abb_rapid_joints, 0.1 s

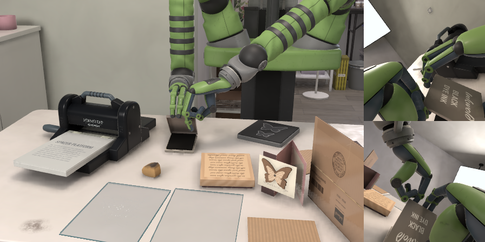R joints -3 60 -22 117 -11 -81 -1, 715 -262 800, 72 4 -69, 69 4 72, 102, tips 16 -16 143, 23 100 144, 6 100 144. L joints -7 78 26 66 -26 2 -30, 764 -215 810, 20 -28 -94, -54 77 -34, 0, tips 22 -48 91, 15 -41 144, 6 -34 81. Torso joints 463. Camera 1874 -43 1225, -93 -17 -33, -17 98 -1
T_ROB_R: MoveAbsJ [-2.7,60.3,-21.7,116.6,-11.0,-81.0,-0.7], vmax, fine, tool0;
T_ROB_R: g_MoveTo 101.6;
T_ROB_R: Set_thumb [16.1,-16.3,143.1];
T_ROB_R: Set_index [22.9,100.4,144.0];
T_ROB_R: Set_middle [6.0,100.2,143.7];
T_ROB_L: MoveAbsJ [-7.4,78.4,26.1,66.2,-26.2,1.8,-30.1], vmax, fine, tool0;
T_ROB_L: g_MoveTo 0.0;
T_ROB_L: Set_thumb [21.9,-47.8,91.1];
T_ROB_L: Set_index [15.3,-41.3,144.2];
T_ROB_L: Set_middle [6.4,-33.8,80.9];
Set_torso [462.7];

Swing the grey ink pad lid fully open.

T_ROB_R: MoveAbsJ [-4.3,56.6,-22.4,119.2,-11.0,-76.0,-0.9], vmax, fine, tool0;
T_ROB_R: g_MoveTo 104.6;
T_ROB_R: Set_thumb [16.0,-17.9,143.1];
T_ROB_R: Set_index [22.9,102.2,144.0];
T_ROB_R: Set_middle [6.0,102.8,143.7];
T_ROB_L: Set_thumb [21.7,-47.7,90.9];
T_ROB_L: Set_index [15.3,-41.0,144.1];
T_ROB_L: Set_middle [6.3,-33.3,81.2];
